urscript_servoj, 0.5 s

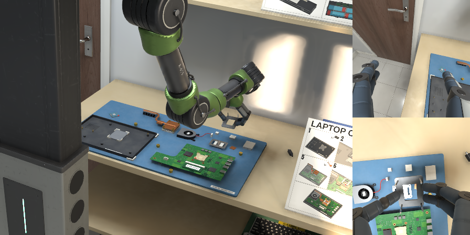R joints 15 21 76 39 -94 74, 632 -299 957, 23 -6 -97, -1 -100 6, 40, tips 0 -29 129, 12 28 131, -12 28 131. L joints 42 -13 130 56 -96 58, 463 369 1103, 71 15 -68, 19 -98 -3, 126, tips 0 75 145, 12 -74 147, -12 -74 147. Torso joints 768. Base. Camera -997 -737 1854, 82 33 -47, 41 -91 7
servoj([0.2653, 0.3733, 1.3197, 0.6754, -1.6493, 1.2921]) # right
rq_move(175) # right
set_thumb([0.000, -0.029, 0.129]) # right
set_index([0.012, 0.028, 0.131]) # right
set_middle([-0.012, 0.028, 0.131]) # right
servoj([0.7248, -0.2207, 2.2622, 0.9826, -1.6741, 1.0147]) # left
rq_move(0) # left
set_thumb([0.000, 0.075, 0.145]) # left
set_index([0.012, -0.074, 0.147]) # left
set_middle([-0.012, -0.074, 0.147]) # left
set_torso([0.768])
set_base([0.000, 0.000, 0.0000])

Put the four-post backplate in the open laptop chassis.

servoj([0.0135, 0.0491, 1.7053, 0.7292, -1.3960, 1.4048]) # right
rq_move(205) # right
set_thumb([0.000, -0.024, 0.128]) # right
set_index([0.012, 0.024, 0.130]) # right
set_middle([-0.012, 0.024, 0.130]) # right
servoj([0.7228, -0.2189, 2.2597, 0.9819, -1.6727, 1.0153]) # left
